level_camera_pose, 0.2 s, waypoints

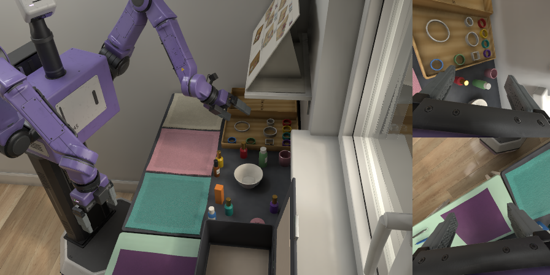R -355 860 689, 0 100 0, 49 0 87, 94. L 52 886 1143, 69 71 12, 67 -57 -47, 94. Base. Camera 1829, -5 66 75, 100 7 0
R411715422500600500549500587094 L513722536569571512567443453094 B500500500

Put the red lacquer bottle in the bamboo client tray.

L516721537578563500539452421094
